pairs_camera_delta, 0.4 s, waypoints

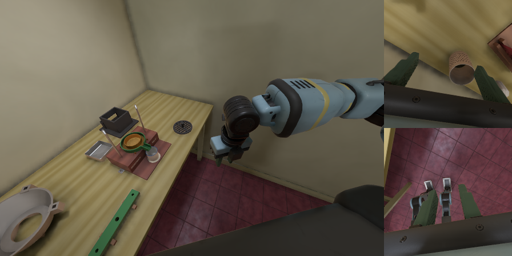R 114 116 451, 0 70 71, 96 -20 20, 36. L -777 349 238, 1 71 71, -2 71 -71, 94. Base. Head -12 45. Camera 571, 0 -71 -71

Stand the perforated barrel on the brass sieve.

R: position x=-1 y=+0 z=+1 rotation rx=+0.5 ry=+0.4 rz=+0.3 | L: position x=-50 y=+56 z=-10 rotation rx=+0.0 ry=-1.5 rz=-1.1 | base forward=+0 left=+0 turn_left=+0.0 | head pan=+0.1 tilt=+0.0
